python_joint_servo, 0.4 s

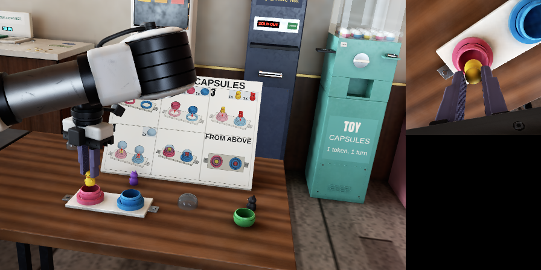R joints 58 105 -99 124 -82 75 66, 641 16 84, 0 0 -100, -5 -100 0, 19. Torso joints 627. Base. Camera -12 -558 497, 86 38 -35, 43 -90 6
arm.servo_j([1.017, 1.841, -1.720, 2.161, -1.424, 1.304, 1.155])
arm.gripper.move(0.019)
torso.move(0.627)
base.move(0.000, 0.000, 0.000)

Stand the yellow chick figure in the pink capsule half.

arm.servo_j([0.994, 1.806, -1.784, 2.154, -1.486, 1.271, 1.172])
arm.gripper.move(0.013)
